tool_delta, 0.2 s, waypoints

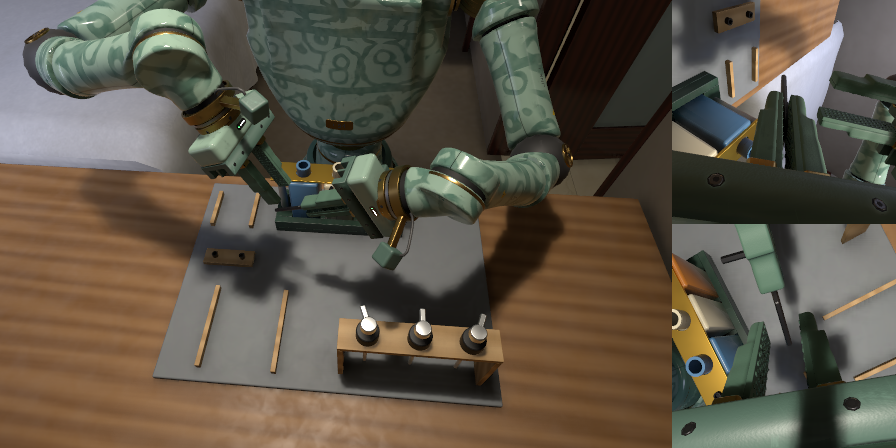R -91 461 389, 46 87 -18, -35 -1 -94, 25. L -39 485 374, -83 50 26, -47 -87 16, 4. Base. Camera 695, -1 82 58, 100 1 0

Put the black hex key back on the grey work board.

R497497521502501498500 L500500500500500500496 B500500500
